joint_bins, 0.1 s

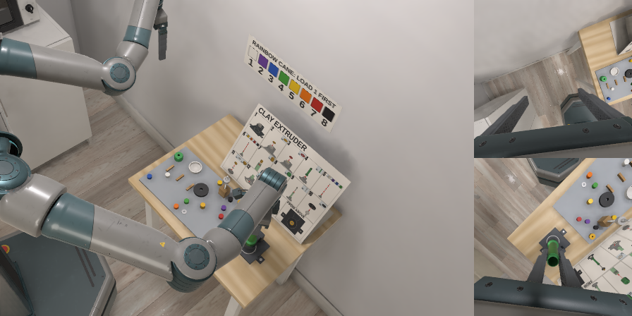R joints 69 49 -78 75 -103 82 65, 678 -424 161, 0 0 -100, 63 77 0, 28. L joints 66 -23 51 87 -64 -116 -50, 675 308 310, 0 0 -100, 0 -100 0, 128. Torso joints 806. Base. Camera 146 -857 1434, 39 44 -81, 85 -51 13

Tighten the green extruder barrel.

128 128 128 128 128 128 130 37 128 128 128 128 128 128 128 255 128 128 128 128
